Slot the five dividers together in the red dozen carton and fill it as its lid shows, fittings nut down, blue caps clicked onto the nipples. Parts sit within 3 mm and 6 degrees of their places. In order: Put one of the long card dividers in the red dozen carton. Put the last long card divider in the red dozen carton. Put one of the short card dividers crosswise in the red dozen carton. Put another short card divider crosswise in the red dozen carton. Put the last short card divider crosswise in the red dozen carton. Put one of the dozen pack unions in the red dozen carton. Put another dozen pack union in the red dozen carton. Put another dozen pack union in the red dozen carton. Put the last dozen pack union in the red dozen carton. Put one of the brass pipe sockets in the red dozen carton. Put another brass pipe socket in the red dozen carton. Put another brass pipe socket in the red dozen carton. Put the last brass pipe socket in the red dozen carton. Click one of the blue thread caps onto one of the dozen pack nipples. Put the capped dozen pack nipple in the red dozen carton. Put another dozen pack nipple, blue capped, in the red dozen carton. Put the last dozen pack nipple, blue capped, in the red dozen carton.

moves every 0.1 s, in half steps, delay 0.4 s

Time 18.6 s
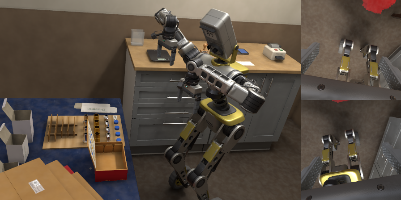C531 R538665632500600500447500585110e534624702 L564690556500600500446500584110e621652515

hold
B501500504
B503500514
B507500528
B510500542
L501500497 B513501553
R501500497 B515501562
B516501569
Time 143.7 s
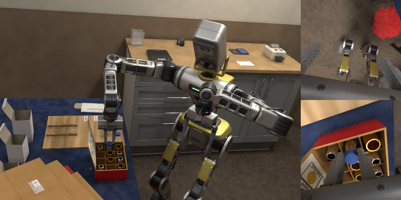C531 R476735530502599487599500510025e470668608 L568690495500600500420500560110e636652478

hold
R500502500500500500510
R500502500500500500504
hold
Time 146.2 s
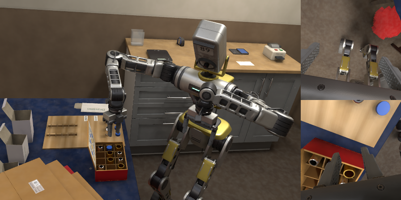C531 R480733548498600495567505574038e469666621 L568690495500600500420500560110e636652478

R505502532504462505500
R507500532504462505500
R506500530504464505500
R504502530504464505500
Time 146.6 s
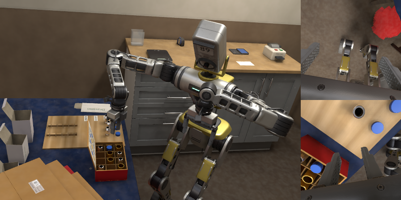C531 R481733555495600497543505590038e470667627 L568690495500600500420500560110e636652478

R505502532506464504500
R505502532505462507500
R504502530504464505500e507498527
R505502526504470505500
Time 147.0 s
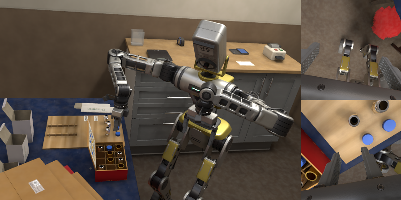C531 R482733561492600497516504599038e471668633 L568690495500600500420500560110e636652478

R505500520503476503500
R501500510503486501500
R499500503
hold
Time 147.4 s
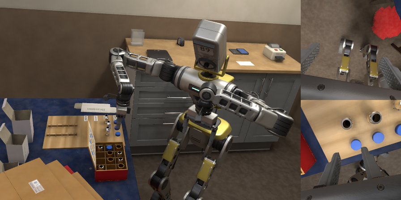C531 R483733567489599498492501600038e472668637 L568690495500600500420500560110e636652478

hold
R500532500
R500562500
R500570500
R499560498
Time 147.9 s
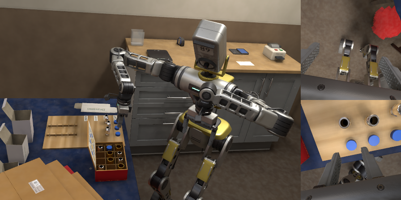C531 R484733569488599498483500599038e473669639 L568690495500600500420500560110e636652478

R500538500
R500514500
hold
hold
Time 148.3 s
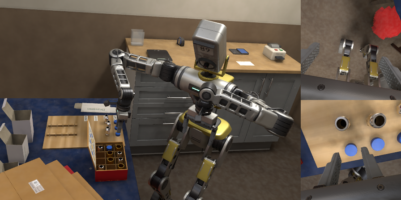C531 R484744569488599498483500599038e472671637 L568690495500600500420500560110e636652478

R500500500500500500462
hold
hold
hold
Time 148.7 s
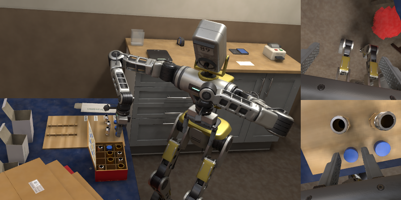C531 R483749569488599498483500599038e472672636 L568690495500600500420500560110e636652478

R498482501
R496452499
R484428497
R461416492
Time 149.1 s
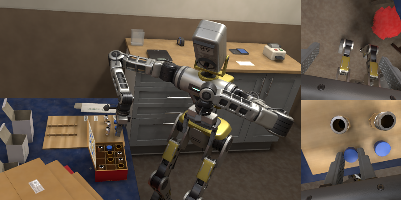C531 R483749569488599498483500599025e472672636 L568690495500600500420500560110e636652478

R445424490
R441448489
R453472493
R477490495
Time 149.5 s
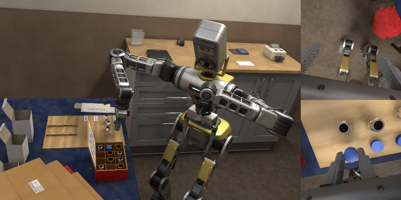C531 R481737569488599498483500599025e473671639 L568690495500600500420500560110e636652478

hold
hold
hold
hold
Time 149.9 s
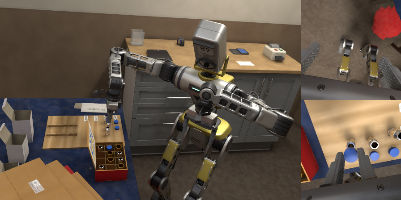C531 R470727567488599498483500599025e473668640 L568690495500600500420500560110e636652478

R500522500e500496500
R503542501
R500540500
R500530500
R500524500
